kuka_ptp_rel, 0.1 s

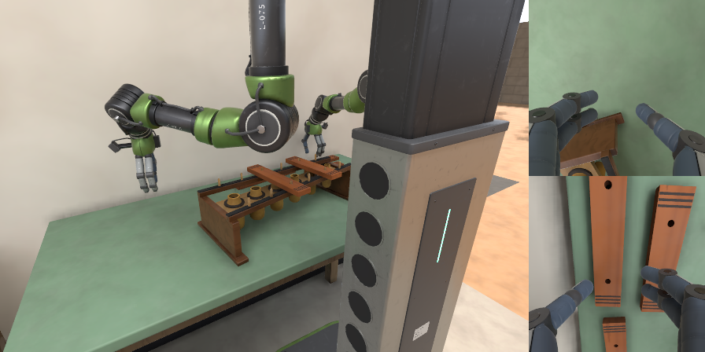R joints 10 17 63 19 -44 151, 620 -287 71, -1 1 -100, -98 -18 1, 55, tips 0 -37 146, 12 36 146, -12 36 146. L joints 46 -8 109 35 -82 120, 381 440 172, 0 0 -100, 96 -27 0, 44, tips 0 31 146, 12 -30 147, -12 -30 147. Torso joints 797. Base. Camera -420 466 475, 84 -40 -38, -45 -89 -4

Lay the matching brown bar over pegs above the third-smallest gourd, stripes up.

R: PTP_REL {A1 0.52, A2 0.81, A3 -1.42, A4 -0.20, A5 0.68, A6 0.41}
R: GRIP(55.5)
